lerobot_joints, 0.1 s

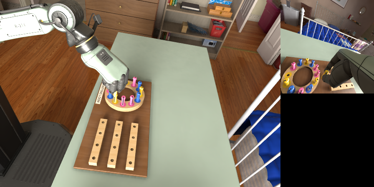R joints 0 -14 123 -7 -72 28, 487 4 128, 7 16 -99, 91 -41 -1, 0, tips 19 42 148, 22 68 150, 8 54 76, -13 51 67. Torso joints 746. Camera 573 -467 582, 0 71 -70, 98 13 13
{"j1.pos": -0.1, "j2.pos": -14.2, "j3.pos": 123.2, "j4.pos": -7.4, "j5.pos": -71.9, "j6.pos": 27.8, "grip.pos": 0, "thumb_x.pos": 19.5, "thumb_y.pos": 42.3, "thumb_z.pos": 148.1, "index_x.pos": 22.2, "index_y.pos": 68.3, "index_z.pos": 150.4, "middle_x.pos": 8.3, "middle_y.pos": 53.8, "middle_z.pos": 76.3, "ring_x.pos": -13.5, "ring_y.pos": 51.4, "ring_z.pos": 67.1, "t1.pos": 745.7}

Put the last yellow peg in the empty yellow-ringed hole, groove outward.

{"j1.pos": -9.9, "j2.pos": -12.8, "j3.pos": 122.3, "j4.pos": -17.6, "j5.pos": -75.8, "j6.pos": 44.4, "grip.pos": 0, "thumb_x.pos": 20.3, "thumb_y.pos": 51.1, "thumb_z.pos": 145.1, "index_x.pos": 23.6, "index_y.pos": 58.3, "index_z.pos": 147.2, "middle_x.pos": 8.3, "middle_y.pos": 53.8, "middle_z.pos": 76.2, "ring_x.pos": -13.4, "ring_y.pos": 51.0, "ring_z.pos": 67.3, "t1.pos": 745.7}
